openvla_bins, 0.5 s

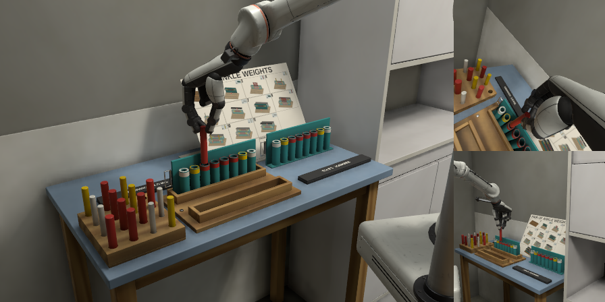R -57 -65 1103, -1 92 39, -86 -21 46, 7, tips 21 52 176, 34 82 178, 9 79 177, -14 61 79, -31 59 72. Base. Camera 1357, -1 -93 -38

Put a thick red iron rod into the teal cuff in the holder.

128 156 139 130 127 129 0 128 128 128 128 128 128 128 128 128 128 128 128 128 128 128 128 128 128
